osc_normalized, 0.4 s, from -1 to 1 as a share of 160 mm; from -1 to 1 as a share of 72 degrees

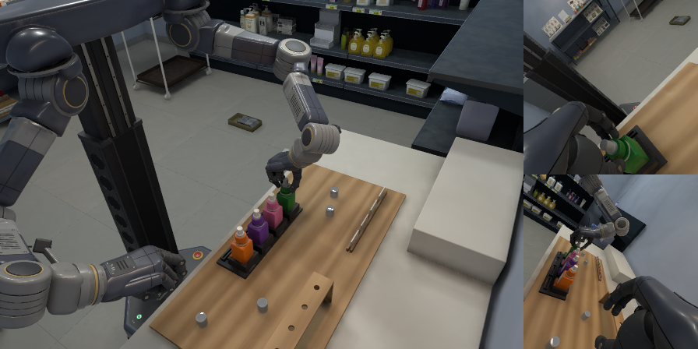R 465 -347 231, 12 32 -94, 32 88 34, 36, tips 15 22 124, 24 72 125, 6 72 125, -10 40 66, -22 40 59. L 449 109 119, 0 -1 -100, 98 -18 0, 27, tips 15 -25 124, 24 -66 126, 6 -68 126, -10 -43 56, -22 -42 51. Base. Camera 859 -578 803, -45 63 -63, 84 55 -5

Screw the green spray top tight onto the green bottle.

[0.000, 0.000, 0.000, 0.000, 0.000, 0.000, 0.26, 0.000, 0.000, 0.000, 0.000, 0.000, 0.000, 0.000, 0.000, 0.000, 0.000, 0.000, 0.000, 0.000, 0.000, 0.000, -0.001, 0.001, -0.005, 0.002, 0.001, 0.248, 0.29, 0.000, 0.017, 0.000, 0.001, -0.032, 0.000, 0.000, -0.017, 0.000, 0.002, 0.012, 0.040, -0.002, 0.010, 0.028, 0.000, 0.000, 0.000]
